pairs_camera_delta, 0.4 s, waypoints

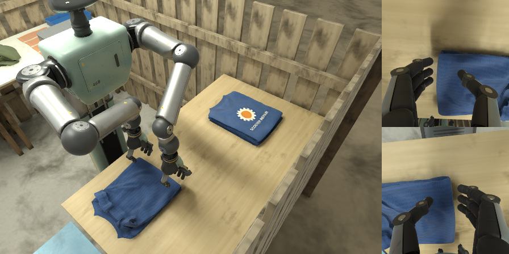R -237 131 1237, 1 69 72, 64 -56 53, 50, tips 0 -34 145, 23 33 146, 0 33 147, -23 33 147. L -75 224 1142, 2 69 72, -64 56 -52, 49, tips 0 34 145, 23 -33 147, 0 -33 147, -23 -33 147. Base. Camera 1056, -2 -69 -72

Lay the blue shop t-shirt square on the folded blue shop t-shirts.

R: position x=+6 y=+32 z=+37 rotation rx=-1.7 ry=-1.0 rz=+0.9 grip=+1 thumb thumb_x=+0 thumb_y=+0 thumb_z=+0 index index_x=+0 index_y=+0 index_z=+0 middle middle_x=+0 middle_y=+1 middle_z=+0 ring ring_x=+0 ring_y=+0 ring_z=+0 | L: position x=+7 y=+29 z=+40 rotation rx=-1.9 ry=-1.0 rz=+1.0 grip=+1 thumb thumb_x=+0 thumb_y=+0 thumb_z=+0 index index_x=+0 index_y=+0 index_z=+0 middle middle_x=+0 middle_y=+0 middle_z=+0 ring ring_x=+0 ring_y=+0 ring_z=+0
